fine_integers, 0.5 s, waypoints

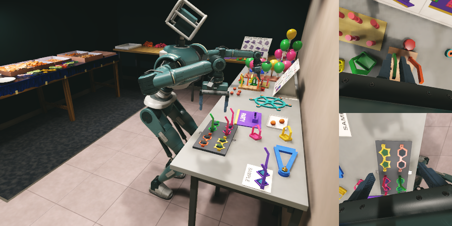R 356 -386 920, 0 0 -100, -97 -25 0, 100. L 468 660 788, 25 1 -97, 5 -100 0, 19. Base. Camera 594 -1356 1349, -39 82 -42, 90 43 1
35594,-38637,91981,-24784,19300,-69,9975,46756,66019,78846,-31101,-853,-3986,1857,0,0,0

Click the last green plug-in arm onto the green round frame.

35585,-38643,91978,-24781,19287,-66,9975,46755,66020,78646,-31103,-856,-3998,0,-3,-1,0
